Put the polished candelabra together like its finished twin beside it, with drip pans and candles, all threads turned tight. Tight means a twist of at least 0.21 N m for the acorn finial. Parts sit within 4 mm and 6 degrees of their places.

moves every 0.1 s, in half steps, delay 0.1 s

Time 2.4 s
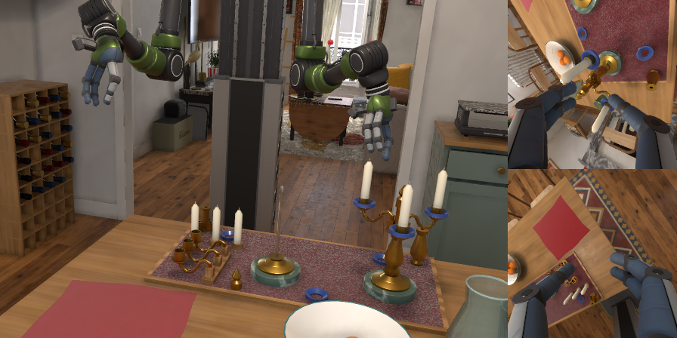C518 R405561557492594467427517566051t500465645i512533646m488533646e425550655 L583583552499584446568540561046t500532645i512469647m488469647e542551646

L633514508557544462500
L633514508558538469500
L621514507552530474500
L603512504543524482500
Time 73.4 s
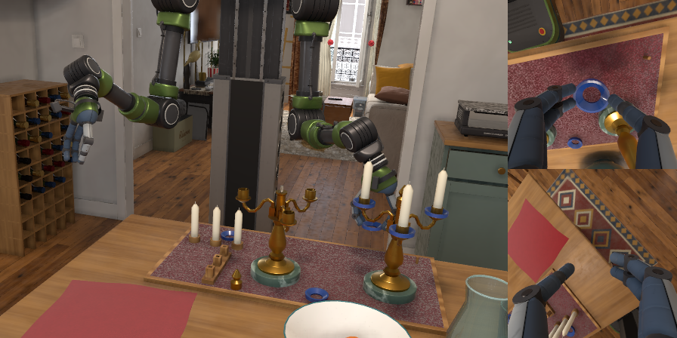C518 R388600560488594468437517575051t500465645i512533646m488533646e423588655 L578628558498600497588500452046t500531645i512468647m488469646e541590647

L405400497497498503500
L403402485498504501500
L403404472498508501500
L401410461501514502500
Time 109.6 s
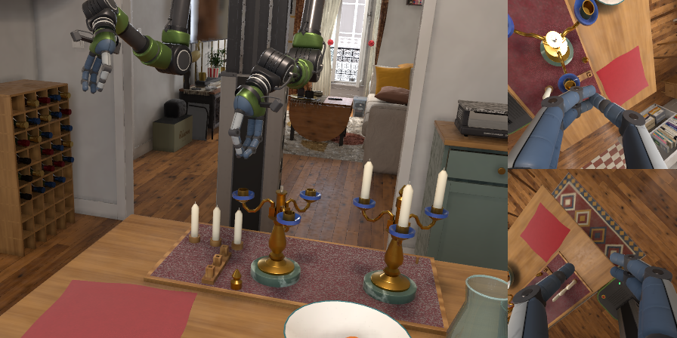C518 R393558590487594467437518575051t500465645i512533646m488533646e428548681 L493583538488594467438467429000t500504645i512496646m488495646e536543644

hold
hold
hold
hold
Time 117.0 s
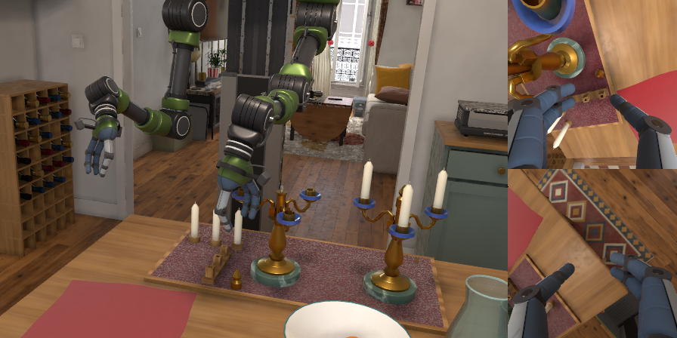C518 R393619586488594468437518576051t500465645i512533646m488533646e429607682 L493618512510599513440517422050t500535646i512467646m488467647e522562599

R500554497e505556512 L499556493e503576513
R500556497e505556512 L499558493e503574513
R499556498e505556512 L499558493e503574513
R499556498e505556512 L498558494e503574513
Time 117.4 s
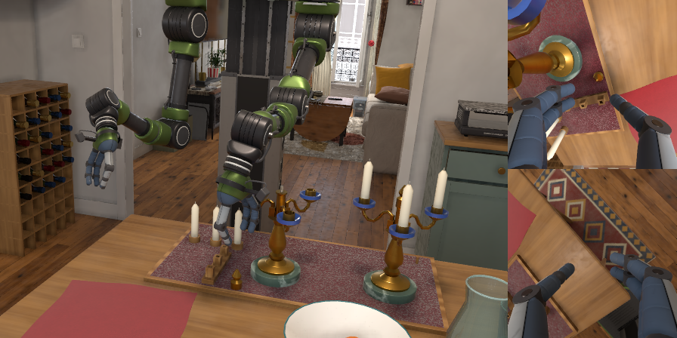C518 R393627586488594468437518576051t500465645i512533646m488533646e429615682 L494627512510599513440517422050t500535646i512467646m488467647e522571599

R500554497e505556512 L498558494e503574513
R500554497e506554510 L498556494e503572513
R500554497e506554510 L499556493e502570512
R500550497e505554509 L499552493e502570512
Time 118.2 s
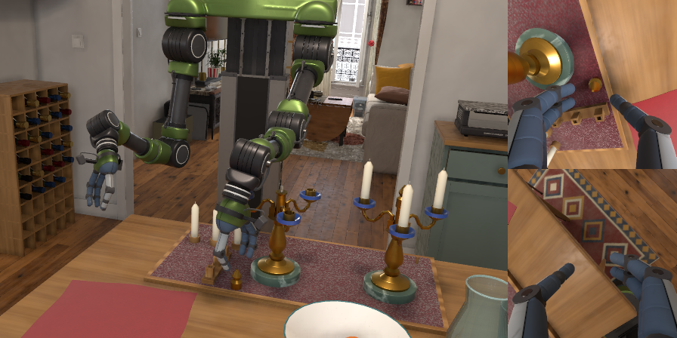C518 R393642586488594468437518576051t500465645i512533646m488533646e428631681 L493641512510599513440517422050t500535646i512467646m488467647e522587599

hold
hold
L499528496t500498500i500501500m500502500
L499546496t500495500i500505500m500505500
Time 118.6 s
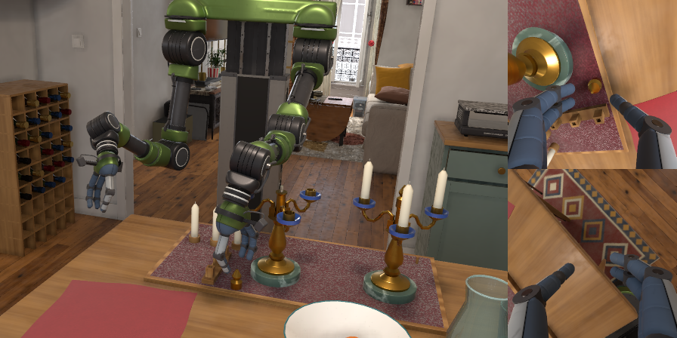C518 R393642586488594468437518576051t500465645i512533646m488533646e428631681 L494643512510599513440517422050t500534646i512467646m488467647e523588599

L499562496t500495500m500505500
L499566496t500495500i500505500m500505500
L499564493t500495500i500505500m500506500
L498558491t500494500i500505500m500506500
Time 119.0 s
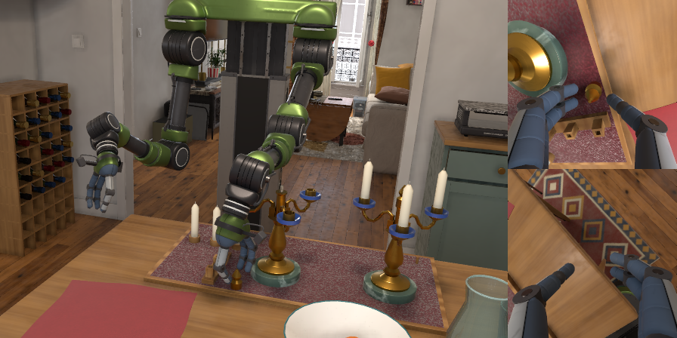C518 R393643586488594468437518576051t500465645i512533646m488533646e428631681 L494652513511599513440517422038t500528646i512472646m488473647e523588599

L498540491t500495500i500505500m500506500
L498524491t500494500i500505500m500506500
Lt500495500i500505500m500506500
Lt500495500i500505500m500506500
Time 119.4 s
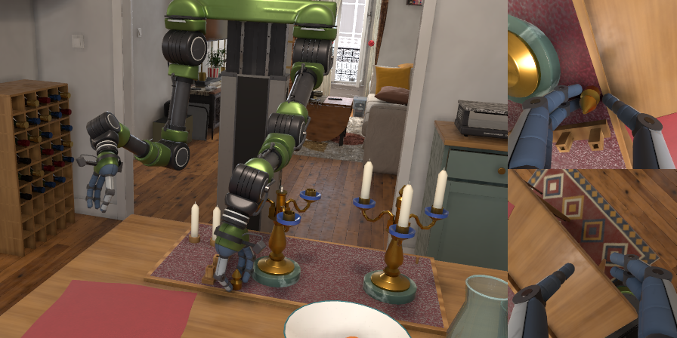C518 R393643586488594468437518576051t500465645i512533646m488533646e428631681 L493655513510599512440516422026t500523646i512478646m488480647e522587598

Lt500494500i500505500m500501500
R500504497 Li500505500
Lt500494500i500499500
Lt500494497i500504498m500506498
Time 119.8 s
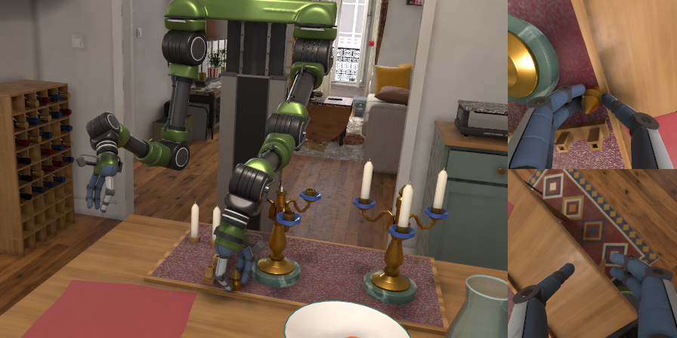C518 R393643586488594468437518576051t500465645i512533646m488533646e428631681 L493655512510599512440515421022t500520646i512481647m488481647e522587598

Lt500488495i500509497m500511497
Lt500484493i500514495m500515495
Lm500513496
L500506494m500511496
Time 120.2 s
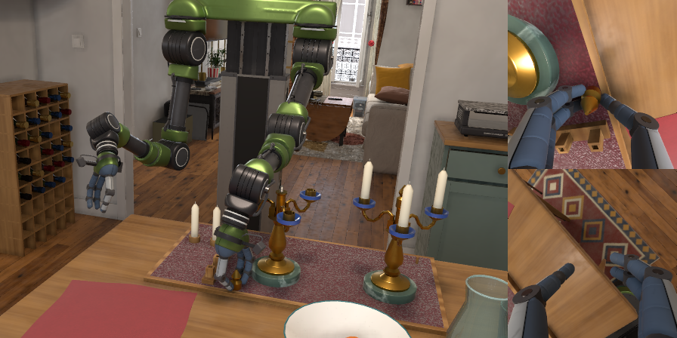C518 R393643586488594468437518576051t500465645i512533646m488533646e428631681 L493656513510599512440516422017t500518645i512482646m488485646e522587598

L500504494
L500500494
L499494493
L498486491
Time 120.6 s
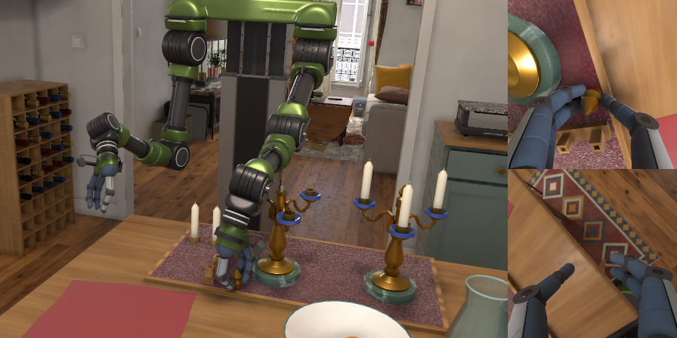C518 R393643586488594468437517576051t500465645i512533646m488533646e429631681 L494655513510599513440516422017t500518645i512482646m488485646e523588599

L499478493
L499470493
L499472493
L499482493
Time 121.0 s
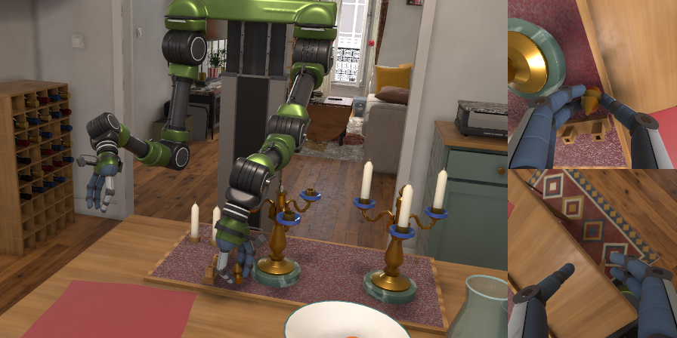C518 R393643586488594468437518576051t500465645i512533646m488533646e429631681 L494650513510599513440516422017t500518645i512482646m488485646e523589599

L499494493503500500500
hold
hold
hold
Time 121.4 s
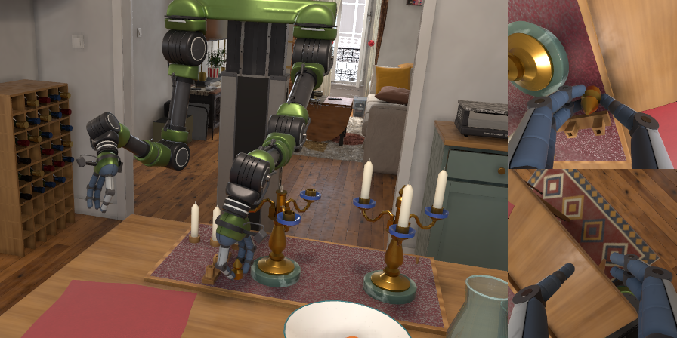C518 R393643586488594468437518576051t500465645i512533646m488533646e428631681 L494649513510599514440517422017t500518645i512482646m488485646e523588599

hold
R499500498 L498500494
R499492498e505492509 L498494494e503514516
R500484497e505482509 L499486493e503504516
R500474497e506470510 L499476493e502492514
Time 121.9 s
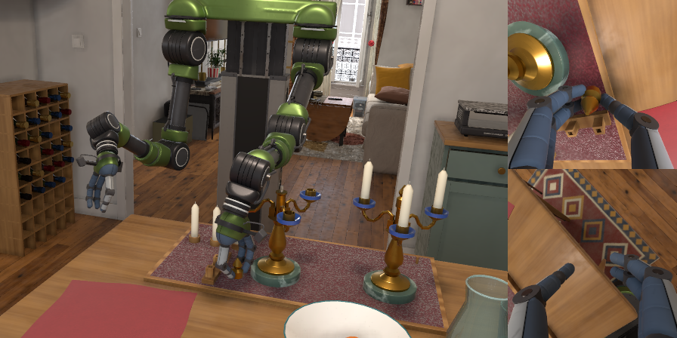C518 R393642586488594468437517576051t500465645i512533646m488533646e428631681 L494648513510599514440517422017t500518645i512482646m488485646e523588599

R500464497e505462512 L499466493e502482514
R500454497e506454510 L498456491e502474514
R500446497e505450509 L498448491e502470514
R500440497e504448507 L498442491e502470514
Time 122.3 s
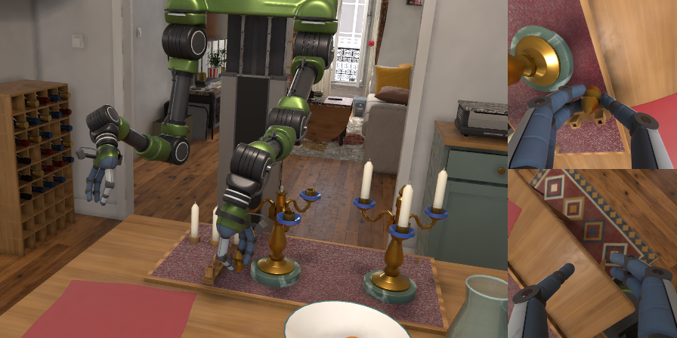C518 R393635586488594468437518576051t500465645i512533646m488533646e428623681 L494641513510599514440517422017t500518645i512482646m488485646e523580599

R500442497e504448507 L499444493e503470516
R500446497e505448509 L499448493e503470516
R500450497e505448512 L499452493e503470516
R499450498e505448512 L498452491e502470514
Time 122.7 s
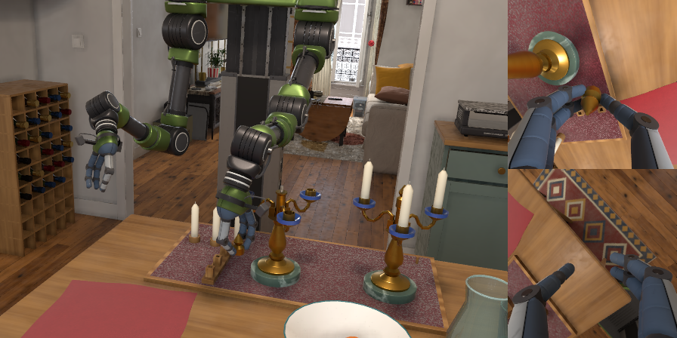C518 R393625586488594468437518576051t500465645i512533646m488533646e428614680 L494631513510599514440517422017t500518645i512482646m488485646e523571599

R499450498e505450512 L498450491e502470514
R499452498e505450512 L498452491e503472516
R500452497e506450513 L499454493e503472516
R500450497e505448512 L498452491e503472516
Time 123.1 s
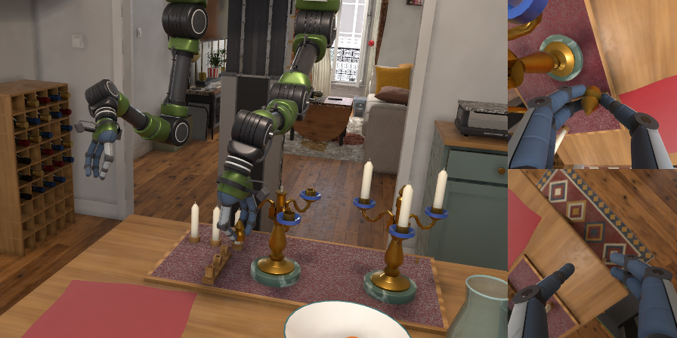C518 R393616586488594468437518576051t500465645i512533646m488533646e428606680 L494622513510599514440517422017t500518645i512482646m488485646e523562599

R500450497e505448512 L498452491e503472516
R500452497e505450512 L498452491e503472516
R500452497e506450513 L498454491e503472516
R500452497e506450513 L498454491e503472516
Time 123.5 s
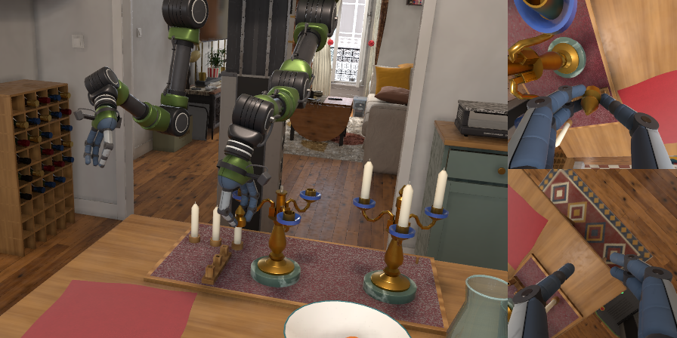C518 R393608586488594468437518576051t500465645i512533646m488533646e428597680 L494614513510599514440517422017t500518645i512482646m488485646e523553599

R500452497e506450513 L498454491e503472516
R500452497e506450513 L499454493e503474516
R500452497e506450513 L499454493e503474516
R500452497e506450513 L498454491e503474516
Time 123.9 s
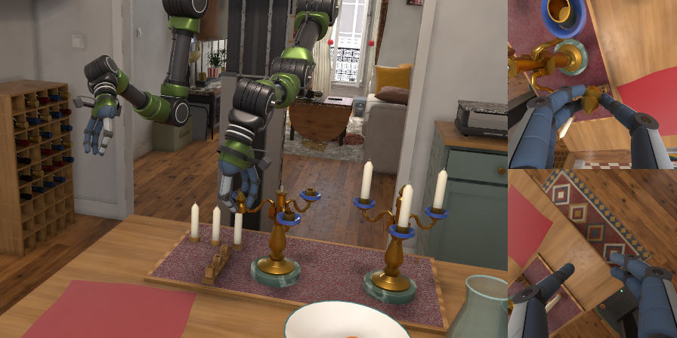C518 R393599586488594468437518576051t500465645i512533646m488533646e428588680 L494605513510599514440517422017t500518645i512482646m488485646e523545599

R500452497e506450513 L498454491e503474516
R500452497e506450513 L498454491e503474516
R500454497e507450515 L498454491e503474516
R500452497e506450513 L498452491e503474516
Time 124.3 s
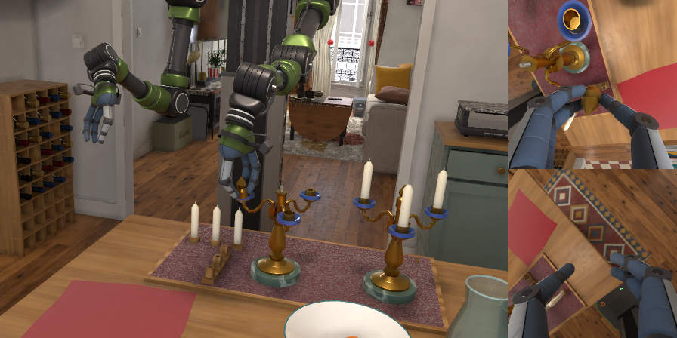C518 R393591586488594468437518576051t500465645i512533646m488533646e428580680 L494597513510599514440517422017t500518645i512482646m488485646e522536598

R500452497e506450513 L498454491e503474516
R500450497e506450513 L499452490e504474517
R500452497e507450515 L499454490e504474517
R500450497e506450513 L499452490t500487495i500513495e504474517
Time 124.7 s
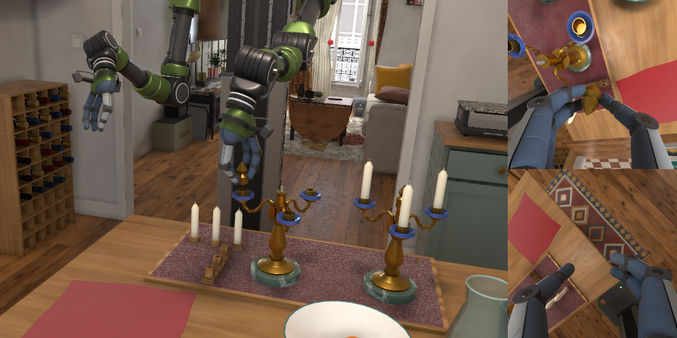C518 R393582586488594468437518576051t500465645i512533646m488533646e428571680 L494588513510599514440517422017t500518645i512482646m488485646e522527598

R500452497e506450513 L498454491e503476519
R500452497e507450515 L498454491e503476519
R500450497e507450515 L498452491e503476519
R500452497e507450515 L498454491e503474519
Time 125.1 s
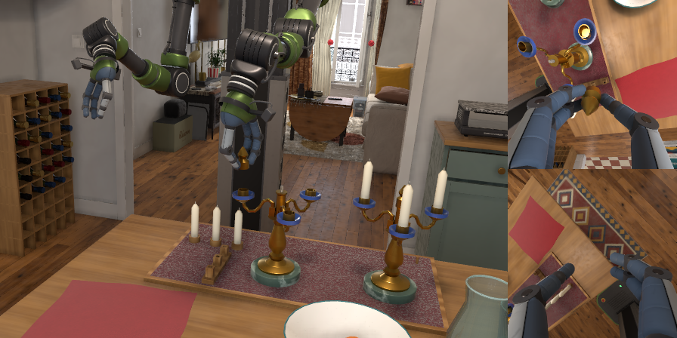C518 R393574586488594468437517576051t500465645i512533646m488533646e428563680 L494580513510599514440517422017t500518645i512483646m488485646e522519598

R500452497e507450515 L497452490e504474517
R500454497e507450515 L498454488e504476517
R500456497e507452515 L498456488e503476519
R499460496e509452516 L499464490e503478519
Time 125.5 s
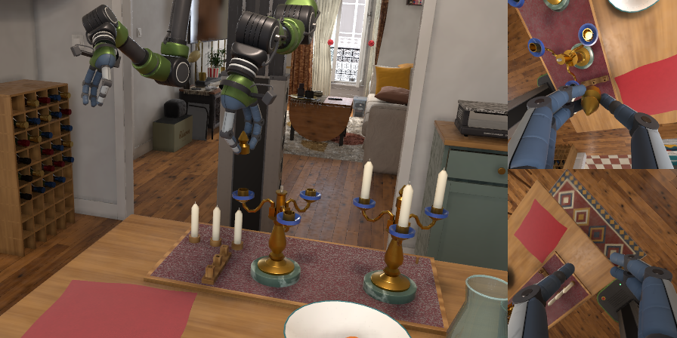C518 R393565586488594468437517576051t500465645i512533646m488533646e428554680 L494571513510599514440517422017t500518645i512483646m488485646e522510598

R499468496e510456521 L498472491e503482519
R499478498e508468519 L498482491500500500500e504496520
R499488498e510482518 L497490490e504510520
hold
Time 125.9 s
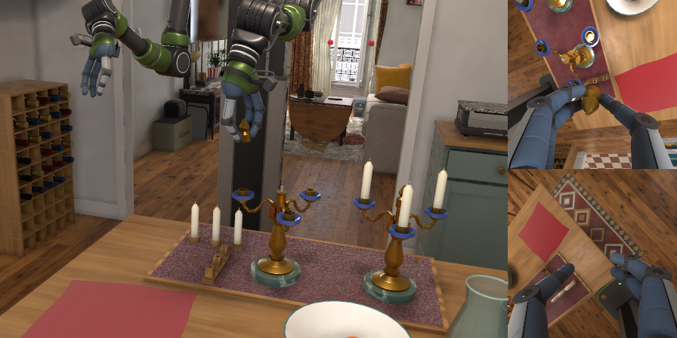C518 R393560586488594468437518576051t500465645i512533646m488533646e428548681 L494566513510599514440517422017t500518645i512483646m488485646e522503598

L498502488
hold
hold
L514520507500498500500
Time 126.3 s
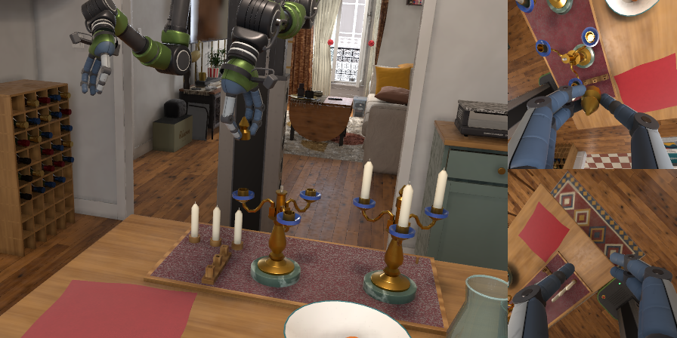C518 R393559586488594468437518576051t500465645i512533646m488533646e428548681 L494566513510599513440517422017t500518645i512483646m488485646e522503598

L530540527500496500500
L551564548500490500500
L565580561500486500500
L571590568502482499500
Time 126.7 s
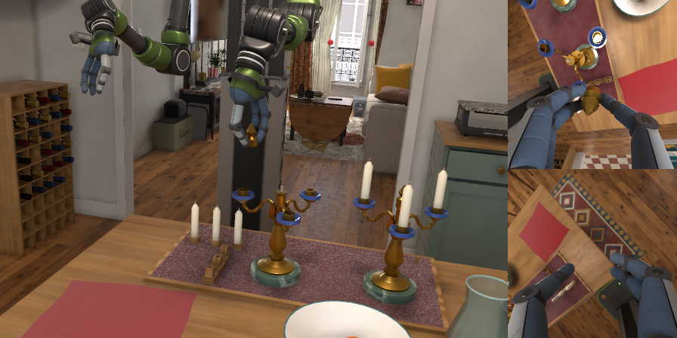C518 R393559586488594468437518576051t500465645i512533646m488533646e428548681 L500573520510599513444517419017t500518645i512483646m488485646e527516606

L572592570502482499500
L562590560502484499500
L549586545500486500500
L529576528500490500500
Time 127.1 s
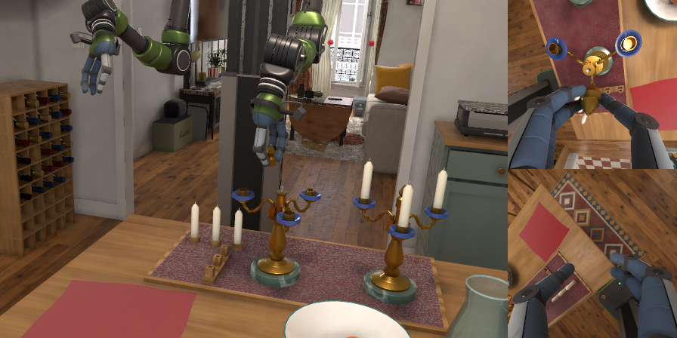C518 R393559586488594468437518576051t500465645i512533646m488533646e428548680 L510586530509599515451517415017t500518645i512483646m488485646e532527616

L515564511
L506544500502496499500
hold
L500512494
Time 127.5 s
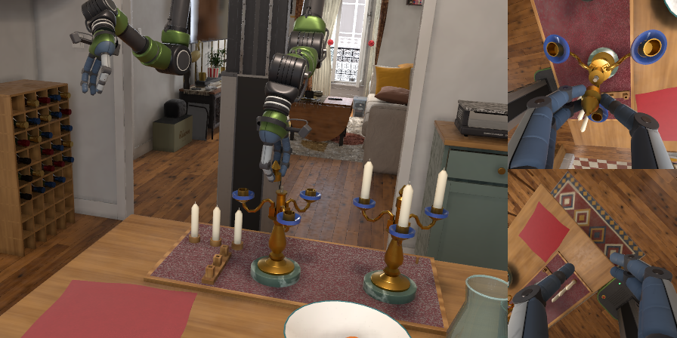C518 R393559586488594468437517576051t500465645i512533646m488533646e428548680 L513595533508598515454517413017t500518645i512483646m488485646e534530620

hold
hold
L511508491498500501500
L520510483
L524514482
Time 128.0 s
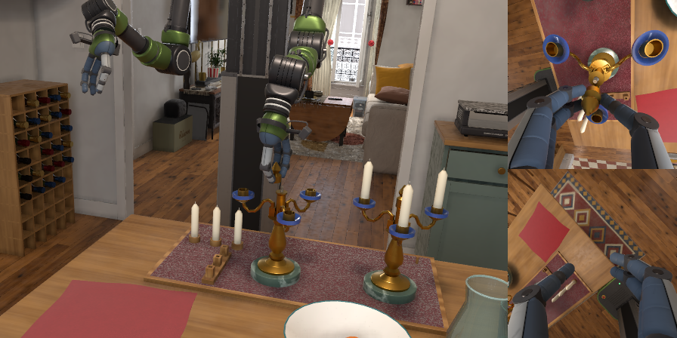C518 R393559586488594468437518576051t500465645i512533646m488533646e428548680 L514596533508599515454517413017t500518645i512483646m488485646e534530620

L520516483497500500500
L512516487
L505518490
L502518493500500500500
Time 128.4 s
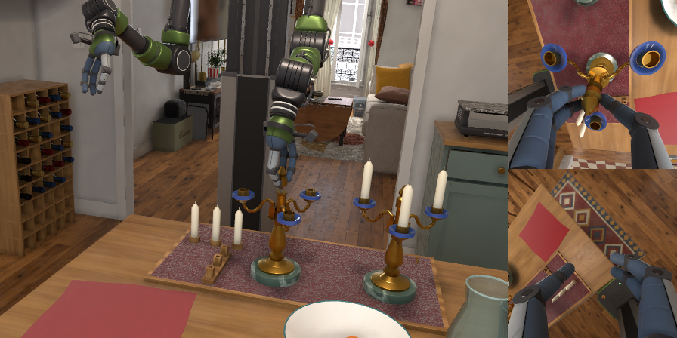C518 R393559586488594468437517576051t500465645i512533646m488533646e428548680 L517597531508599514454516412017t500518645i512483646m488485646e535530619

L499516493
R500504497 L499514493
hold
hold
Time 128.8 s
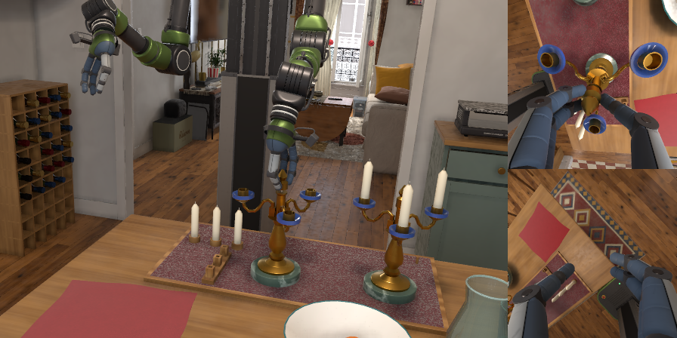C518 R393559586488594468437518576051t500465645i512533646m488533646e428548680 L517599531508599514454516412017t500518645i512483646m488485646e535529619

hold
L499504496
hold
hold
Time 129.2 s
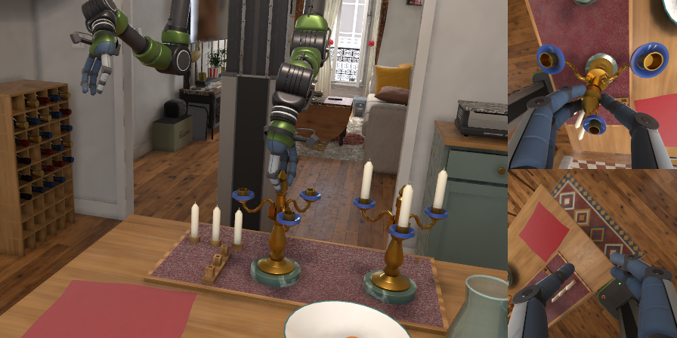C518 R393559586488594468437517576051t500465645i512533646m488533646e428548681 L517599531508599514454516412017t500518645i512483646m488485646e535529619

L500510494
L499514493500506500500
L498514494502532499500
L499512496503564497500
L497510497505596496500
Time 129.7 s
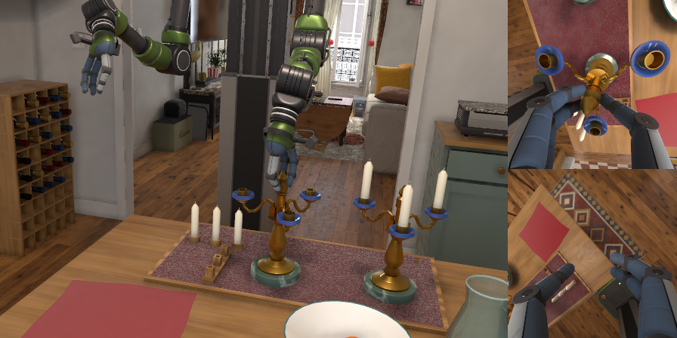C518 R393559586488594468437518576051t500465645i512533646m488533646e428548680 L517600531510599513447516417017t500517644i512482646m488485646e535529618

L499510498505620496500
L499510498503634495500
L500510497503640495500
L500510497502642496500
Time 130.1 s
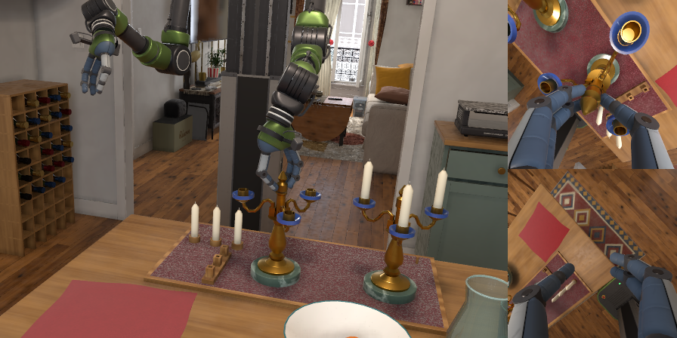C518 R393559586488594468437518576051t500465645i512533646m488533646e428548680 L517600531519598505408520467017t500518644i512482646m488485646e535525613

L502510496503644497500t500488496i500514495m500512495
L503510495502644499500
L505512493502644499500
L505512490502642499500
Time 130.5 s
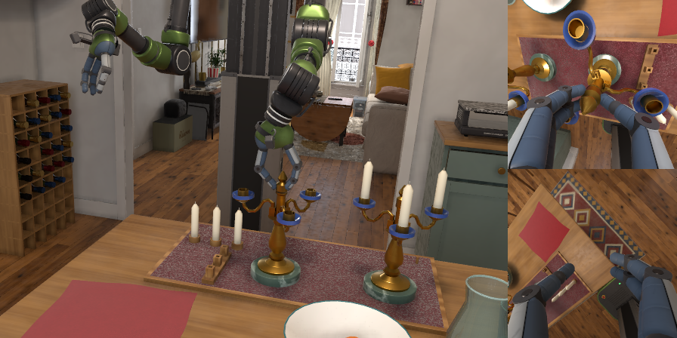C518 R393559586488594468437518576051t500465645i512533646m488533646e428548680 L517600532518598488413522544017t500518644i512482646m488485646e535520608

L507512489502642499500
L505512488500642497500
L507512486500642497500
L505512485500642497500
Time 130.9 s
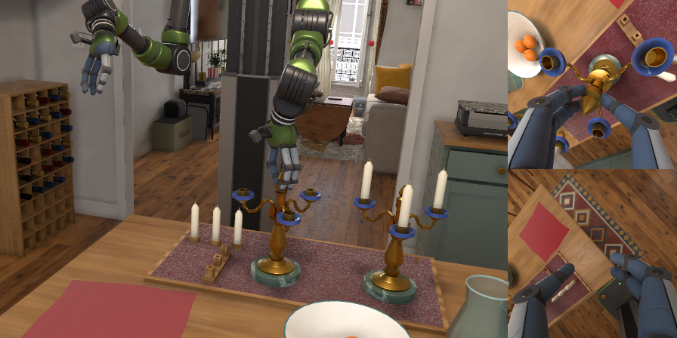C518 R393559586488594468437518575051t500465645i512533646m488533646e428548680 L518600532505597478471522593017t500518644i512482646m488485646e533514603

L504512483500644497500
L506512482499644496500
L504512480499644496500
L503512482499642496500
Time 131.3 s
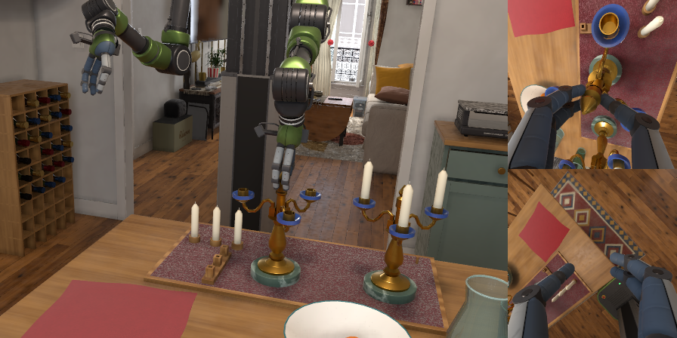C518 R393559586488594468437518575051t500465645i512533646m488533646e428548680 L519600532487597481547523585017t500518644i512482646m488485646e531512602

L502512480499642496500
L500512482499642498500
L500510482499644498500
L499510483499644498500
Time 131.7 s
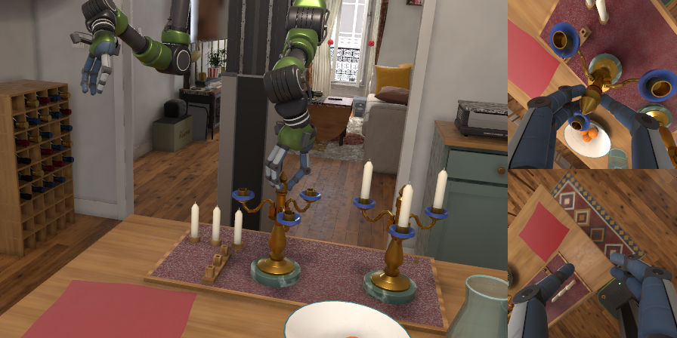C518 R393559586488594468437518576051t500465645i512533646m488533646e428548680 L519600531479597493591522535017t500518644i512482646m488485646e531515604

L497510484497644497500
L496508485497642500500
L495508488497642500500
L494508490497642500500
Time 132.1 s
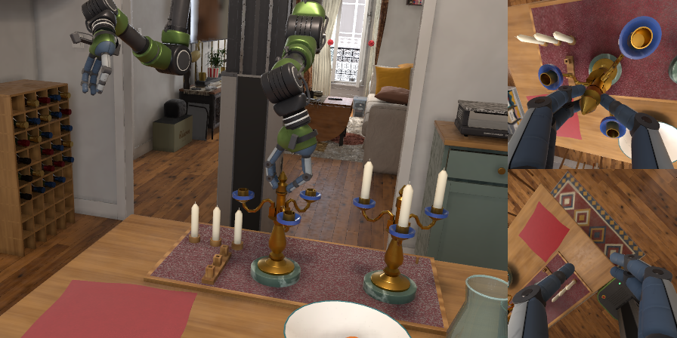C518 R393559586488594468437517576051t500465645i512533646m488533646e428548680 L518600530482597513583522449017t500518644i512482646m488485646e531522611

L495508491497640500500
L495508491497628500500
L496508493498610501500
L496508493500574500500t500489497i500515494
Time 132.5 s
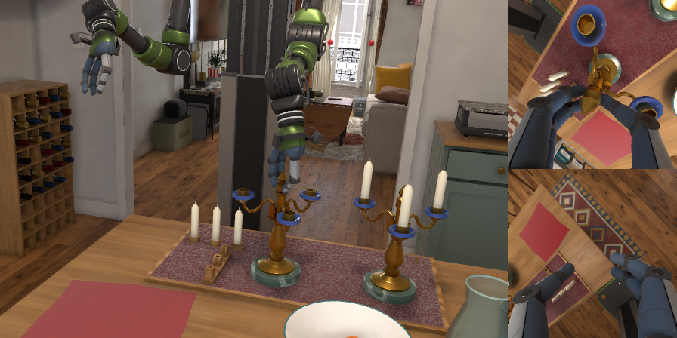C518 R393559586488594468437517576051t500465645i512533646m488533646e428548680 L518600530495598521525521406017t500518644i512482646m488485646e533526615

L498508491500540500500
hold
hold
hold
